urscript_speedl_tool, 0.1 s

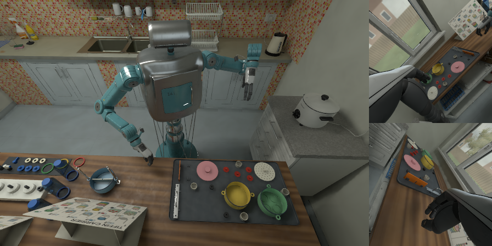R -225 900 501, -1 99 -16, 78 -10 -62, 14, tips 15 32 125, 21 61 126, 4 61 125. L 345 589 773, 0 100 0, 10 0 100, 96, tips 15 12 123, 21 -106 124, 4 -106 125. Base. Camera 991, 0 74 67, 100 0 0

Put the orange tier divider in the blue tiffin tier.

speedl(in_tool([0.113, 0.169, 0.023, 0.01, -0.08, -0.66]), a=5) # right
rq_move(218) # right
set_thumb([0.000, 0.000, 0.000]) # right
set_index([0.000, 0.000, 0.000]) # right
set_middle([0.000, 0.000, 0.000]) # right
speedl(in_tool([0.000, 0.000, 0.000, 0.00, 0.00, 0.00]), a=5) # left
rq_move(0) # left
set_thumb([0.000, 0.000, 0.000]) # left
set_index([0.000, 0.000, 0.000]) # left
set_middle([0.000, 0.000, 0.000]) # left
set_base([0.000, 0.000, 0.00])
